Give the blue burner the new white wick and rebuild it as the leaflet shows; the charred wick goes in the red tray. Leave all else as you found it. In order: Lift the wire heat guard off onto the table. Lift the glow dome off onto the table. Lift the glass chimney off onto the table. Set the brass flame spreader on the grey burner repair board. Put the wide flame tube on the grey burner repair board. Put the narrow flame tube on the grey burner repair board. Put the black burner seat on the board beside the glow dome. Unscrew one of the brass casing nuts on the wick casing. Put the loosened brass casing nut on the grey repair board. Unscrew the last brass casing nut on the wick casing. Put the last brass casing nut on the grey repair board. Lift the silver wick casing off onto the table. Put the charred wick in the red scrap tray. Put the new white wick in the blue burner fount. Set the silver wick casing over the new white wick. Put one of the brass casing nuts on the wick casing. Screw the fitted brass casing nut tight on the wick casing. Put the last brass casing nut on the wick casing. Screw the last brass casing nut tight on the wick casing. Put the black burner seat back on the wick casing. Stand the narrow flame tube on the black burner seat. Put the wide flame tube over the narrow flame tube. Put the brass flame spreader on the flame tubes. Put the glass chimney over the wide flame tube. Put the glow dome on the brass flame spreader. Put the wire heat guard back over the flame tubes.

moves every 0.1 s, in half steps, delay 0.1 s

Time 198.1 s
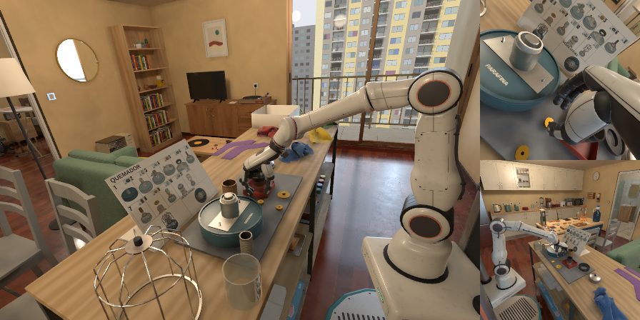C524 R509635465500600499404500528040t521536677i533597678m509597678r486557594l470556585e616533400

R507522507
hold
hold
hold
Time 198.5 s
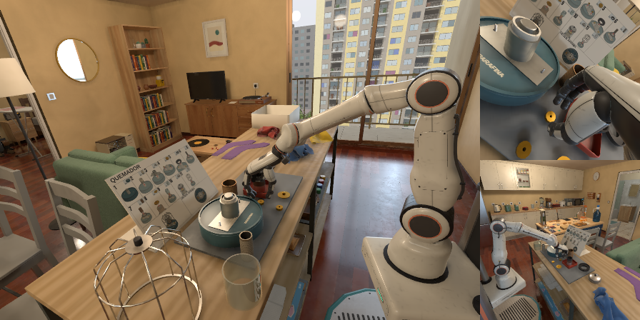C524 R510638466500600500405500530040t521536677i533597678m509597678r486557594l470556585e616533401

hold
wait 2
R499500499
hold
hold
